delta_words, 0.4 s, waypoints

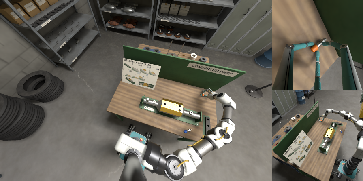R 781 967 448, 15 84 52, 95 -27 15, 36, tips 0 -24 200, 21 12 199, -21 12 200. Base. Camera 991, -1 89 46, 100 1 0

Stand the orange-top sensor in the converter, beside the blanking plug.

R down 8 close 2t500502500i500500500m502499500 B500500500
